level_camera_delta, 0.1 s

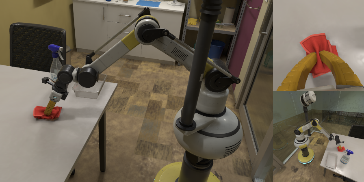R -408 801 1010, -46 89 1, 3 0 100, 7. Camera 1570, 3 54 84, 100 -6 0

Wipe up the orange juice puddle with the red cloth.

R511503513500500501499
